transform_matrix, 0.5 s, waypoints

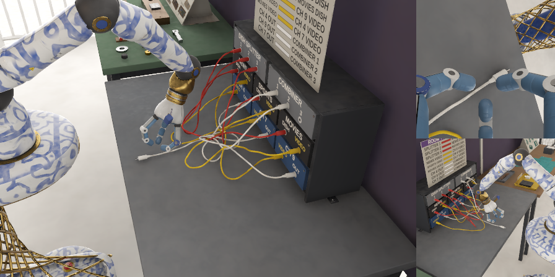R 447 -6 871, -47 -19 -86, -61 78 16, 28, tips 0 -22 133, 19 11 133, -19 11 132. Base. Camera 315 -970 1628, 23 76 -60, 96 -30 -1
matrix: -0.642 -0.608 -0.466 0.447 -0.599 0.778 -0.189 -0.006 0.478 0.158 -0.864 0.871; gripper: 0.028; thumb: 0.000 -0.022 0.133; index: 0.019 0.011 0.133; middle: -0.019 0.011 0.132
base: 0.000 0.000 0.000

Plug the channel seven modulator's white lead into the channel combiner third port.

matrix: -0.667 -0.505 -0.547 0.433 -0.571 0.819 -0.059 0.015 0.478 0.273 -0.835 0.877; middle: -0.020 0.011 0.133
